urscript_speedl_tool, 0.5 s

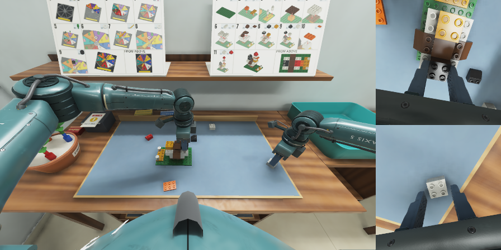R 370 460 294, 1 100 0, 79 -1 62, 41. L -13 410 338, 1 100 1, 2 -1 100, 30. Base. Head 0 42. Camera 511, 0 67 74, 100 0 0

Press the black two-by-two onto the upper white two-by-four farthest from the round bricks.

speedl(in_tool([0.000, 0.000, 0.000, 0.00, 0.00, 0.00]), a=5) # right
rq_move(161) # right
speedl(in_tool([0.004, 0.000, 0.020, 0.01, 0.04, 0.00]), a=5) # left
rq_move(252) # left
set_base([0.000, 0.000, 0.000])
set_head([0.00, 0.00])
